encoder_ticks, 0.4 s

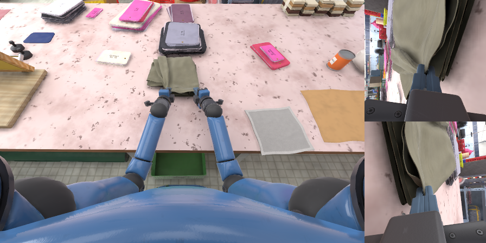R joints -11 6 98 10 -36 -94, 666 -78 60, 89 28 -36, 38 1 93, 3. L joints -16 8 98 -13 -41 -72, 667 76 56, 90 -12 -42, -42 -2 -91, 5. Torso joints 539. Base. Head 0 60. Camera 97 0 699, 50 0 -87, 0 -100 0
1922,2122,3161,2159,1638,978,3,1861,2137,3159,1906,1581,1223,5,539,0,0,2048,2048,2732

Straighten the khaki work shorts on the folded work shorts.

1922,2135,3224,2145,1564,996,0,1861,2152,3220,1920,1509,1201,0,501,0,0,2048,2047,2732
